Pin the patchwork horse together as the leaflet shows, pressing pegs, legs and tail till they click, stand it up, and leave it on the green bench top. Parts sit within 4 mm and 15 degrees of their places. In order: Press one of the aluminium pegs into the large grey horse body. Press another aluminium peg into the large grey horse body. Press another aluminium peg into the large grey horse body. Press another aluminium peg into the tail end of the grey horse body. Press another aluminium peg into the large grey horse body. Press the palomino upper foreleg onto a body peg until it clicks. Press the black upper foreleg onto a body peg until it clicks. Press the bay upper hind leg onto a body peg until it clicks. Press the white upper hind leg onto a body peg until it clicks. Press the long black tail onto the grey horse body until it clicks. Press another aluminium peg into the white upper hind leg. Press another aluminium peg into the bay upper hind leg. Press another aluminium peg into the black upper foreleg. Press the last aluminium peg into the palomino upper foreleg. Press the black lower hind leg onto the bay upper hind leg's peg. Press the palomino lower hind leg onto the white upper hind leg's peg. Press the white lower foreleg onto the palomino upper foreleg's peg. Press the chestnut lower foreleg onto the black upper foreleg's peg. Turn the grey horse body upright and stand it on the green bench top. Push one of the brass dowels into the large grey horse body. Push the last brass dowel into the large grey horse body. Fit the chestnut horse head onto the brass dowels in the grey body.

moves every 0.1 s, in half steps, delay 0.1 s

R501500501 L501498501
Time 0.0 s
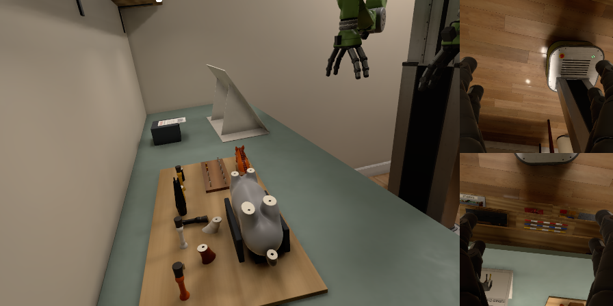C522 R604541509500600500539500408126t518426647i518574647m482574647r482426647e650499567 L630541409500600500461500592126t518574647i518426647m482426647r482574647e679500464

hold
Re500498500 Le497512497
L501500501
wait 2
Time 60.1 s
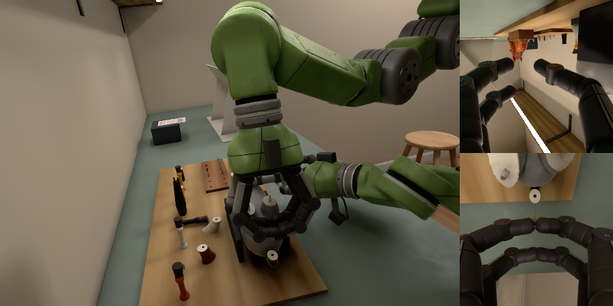C522 R510564322505597475598500518000t518492630i518507630m482505629r482495630e569523378 L521570381436522574424493436021t518504645i518467647m482467646r482606625e636559320

R500528500i498488493
R498516500i498488493
R500508500i498488493
Ri498488493
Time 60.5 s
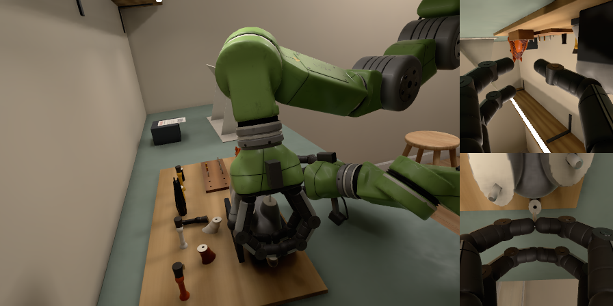C522 R510569322505597475598500519000t518492630i518507630m482505629r482495630e570527378 L521570381436522574424493436021t518504645i518467647m482467646r482606625e636559320

Ri497488493
Ri497488493
Ri497488493
R500502500i497488493
R500506500i497488493
R502508502i497488493
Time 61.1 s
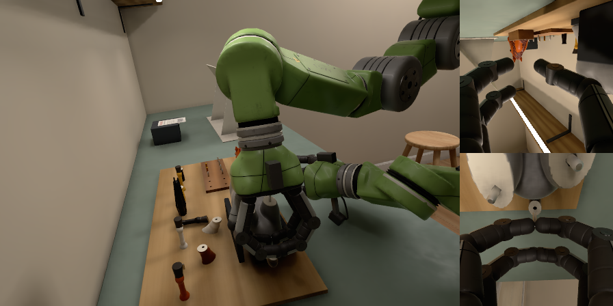C522 R510570322505597475598500518000t518492630i518507630m482505629r482495630e570527379 L521570381436522574424493436021t518504645i518467647m482467646r482606625e636559320

R502508502i497488493
R500506500i497488493
R500506500i497488493
R500506500i497488493
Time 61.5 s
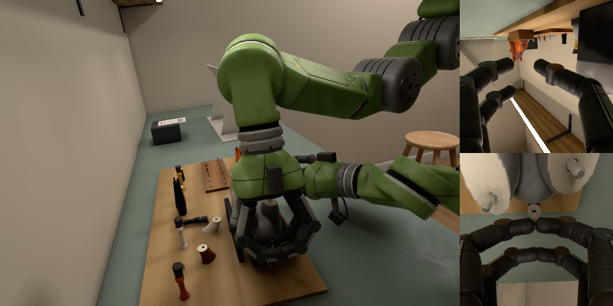C522 R510571322505597475598500518000t518492630i518507630m482505629r482495630e570528379 L521570381436522574424493436021t518504645i518467647m482467646r482606625e636559320

R500506500i497488493
R500504500i497488493
R500504500i497488493
R500506500i497488493
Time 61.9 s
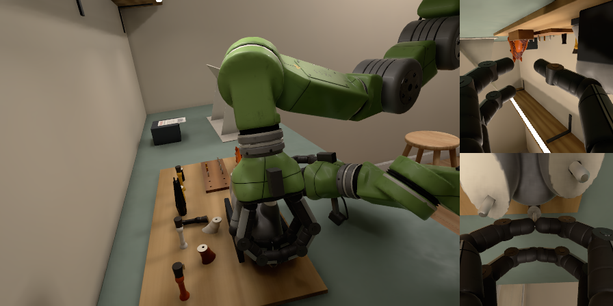C522 R510572322505597475598500518000t518492630i518507630m482505629r482495630e571528379 L521570381436522574424493436021t518504645i518467647m482467646r482606625e636559320

Ri497488493
Ri497488493
Ri497488493
Ri496488493
Ri496488493
Ri496488493
R500502500t501514491i497480486m500481486r500519485
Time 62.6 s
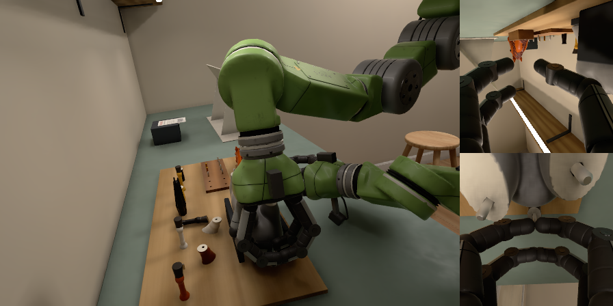C522 R510572322505597475598500518000t518492629i518507630m482505629r482495630e571528379 L521570381436522574424493436021t518504645i518467647m482467646r482606625e636559320

R500504500t501519485i497473477m500474477r500527476
R498506500i497472476m500473476
R498508502t500520484i497471475r500528475
R500508502t499520485i497471475m500472476
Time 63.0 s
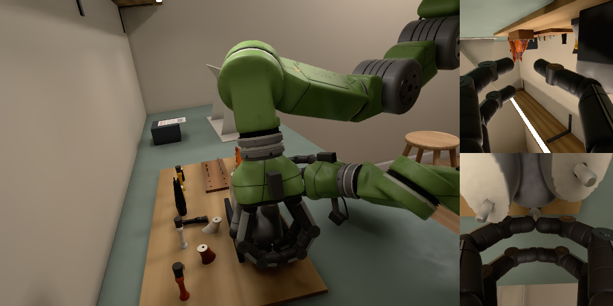C522 R510573322505597475598500519000t520492629i518507630m482505629r482495629e570528379 L521570381436522574424493436021t518504645i518467647m482467646r482606625e636559320

R500510502t498520485i497471475
R500512502i497471475
R500514502i497471475
R502516500i497470475
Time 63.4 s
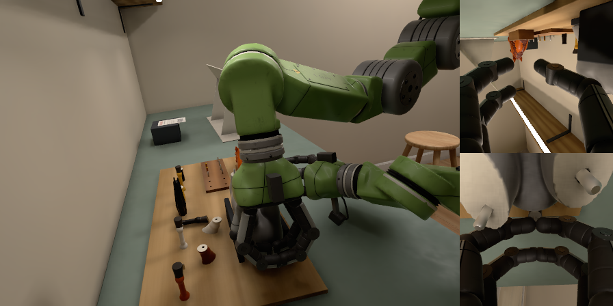C522 R510574323505597475598500518000t519492630i518507630m482505629r482495629e571529379 L521570381436522574424493436021t518504645i518467647m482467646r482607625e636559320

R502520500t500520484i497470475
R502516500i497471475
R504518500i497470475
R504520500i497470475
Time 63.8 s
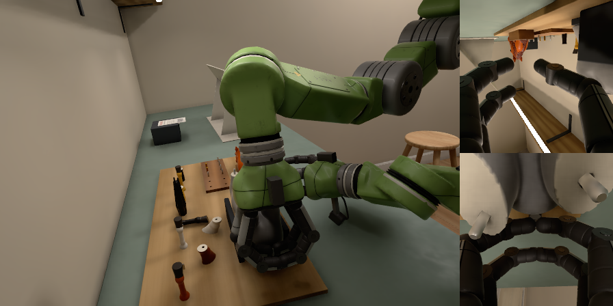C522 R510575323504597475598501518000t519493630i518507630m482505629r482495629e571529379 L521570381436522574424493436021t518504645i518467647m482467646r482607625e636559320

Ri497470475
Ri497470475
Ri497470475
Ri497470475
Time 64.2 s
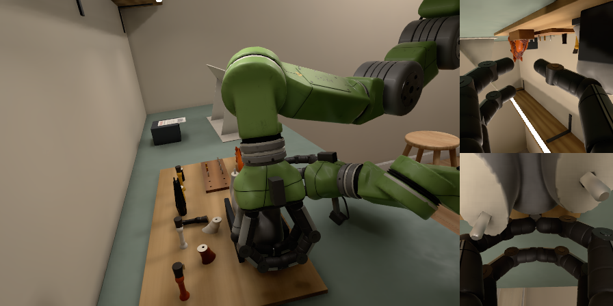C522 R510575323504597475598501518000t519493630i518507630m482505629r482495629e571529379 L521570381436522573424493436021t518504645i518467647m482467646r482607625e636559320

R500516500t500511493i498483489m500484489r500516489
R498510500t500500499i500499500m500499500r500501500
R498504500t500499500i500500501m500501500r500499500
R498500500t500498500i500501500r500499500
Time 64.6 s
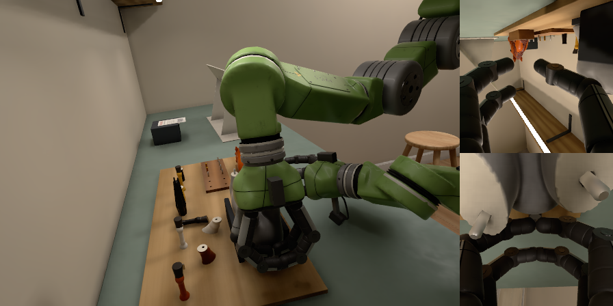C522 R510575322505597475598500518000t519492629i518507630m482506630r482494630e571529379 L521570381436522574424493436021t518504645i518467647m482467646r482607625e636559320

R500498500t500498500i500502500m500501499r500499499
R500496500t500497500i500503500m500502499r500498499
R500486500t500493500i500508500m500508500r500493500
R500470500t500494501i500507501m500508501r500493501 L506524498
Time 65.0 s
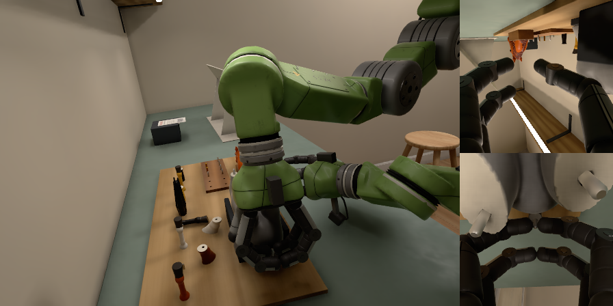C522 R510574322505597475598500518005t519489630i518510630m482508629r482492630e571529379 L521570381436522574424493436021t518504645i518467647m482467646r482607625e636559320

R500450502t500497501i500505501r500494501
R500430502500502500500
R495424512500508500500r500498500
R492430527500516500500
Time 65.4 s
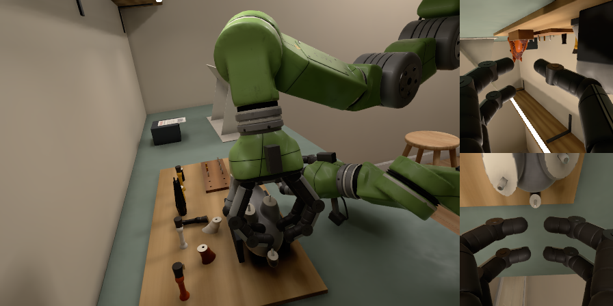C522 R510562323504597474599500517015t519484631i518515631m482515630r482485631e570525378 L521570381436522574424493436021t518504645i518467647m482467646r482607625e636559320

R486448551500530500500e504486526 Le504502498
R478472576498546502500
R474490594498556502500
R472498600498562502500
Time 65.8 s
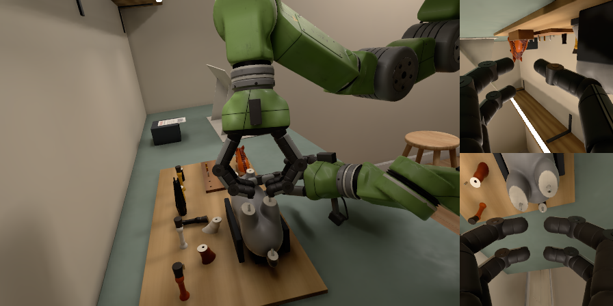C522 R506553336496596473599502490015t519485631i518516631m482515630r482485630e570523384 L521570381436522574424493436021t518504645i518467647m482467646r482606625e636559320

R470500602498564502500
R470502602500564502500
R470502602500562502500
R470502602500562502500
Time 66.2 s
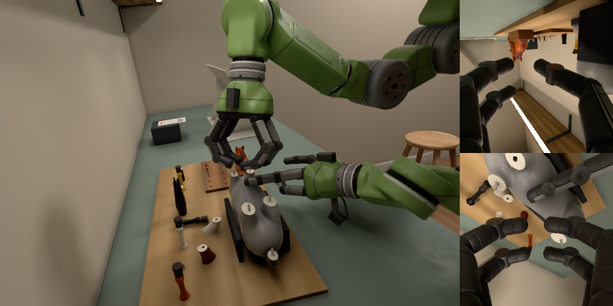C522 R500553358482596477584503446015t519485631i518516631m482515630r482485630e574530394 L521570381436522574424493436021t518504645i518467647m482467646r482607625e636559320

R470502602500564502500
R472502600498564504500
R472500600498564504500
R470500602500564502500
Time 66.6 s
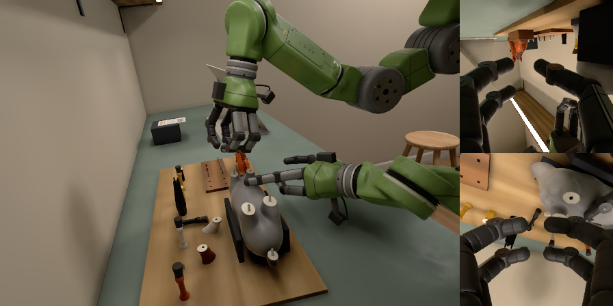C522 R493553381471595486549502413015t519485631i518516631m482515630r482485630e575534401 L521570381436522573424493436021t518504645i518467647m482467646r482607625e636559320

R468500602500564502500
R470500600498562504500
R470502598500562504500
R473508592500560502500
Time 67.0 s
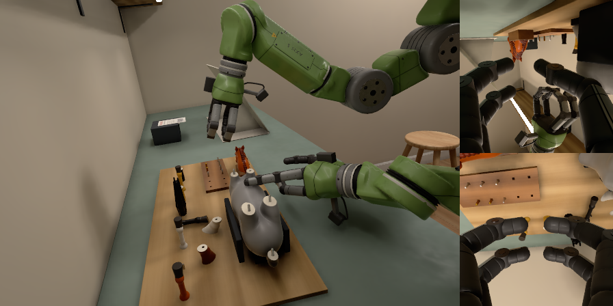C522 R486553403465594500504501400015t519485631i518516631m482515630r482485630e573535407 L521570381436522573424493436021t518504645i518467647m482467646r482607625e636559320

R476522580500552502500
R481542561500540502500
R487564537500524502500
R495586518500512502500
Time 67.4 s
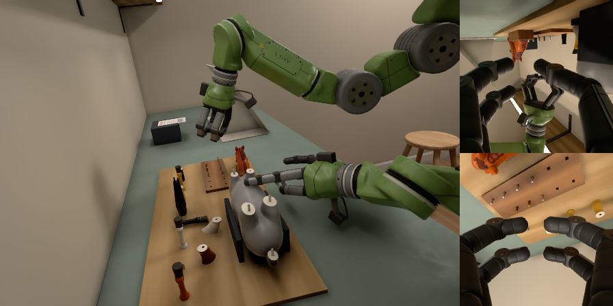C522 R481559419467594511470500405015t519485631i518516631m482515630r482485630e570536411 L521570381436522573424493436021t518504645i518467647m482467646r482607625e636559320

R500592504
R500580498
R500562496
R502546498
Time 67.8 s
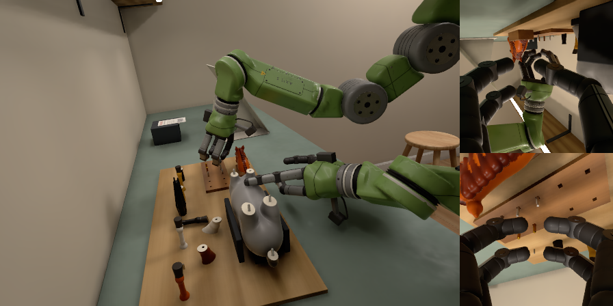C522 R481577421467594512466500406015t519485631i518516631m482515630r482485630e574542412 L521570381436522573424493436021t518504645i518467647m482467646r482607625e636559320

R502530498
R500516498
R500508498
hold
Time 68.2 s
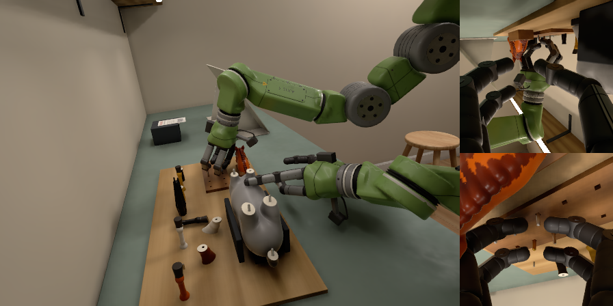C522 R481583421466593512467500406015t519485631i518516631m482515630r482485630e576545412 L521570381436522573424493436021t518504645i518467647m482467646r482607625e636559320

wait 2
Rt500505500i500495500m500496500r500505500
R498500498
R498500496t500505500i500495500m500496500
R498500496t500504500i500495500m500495500r500505500
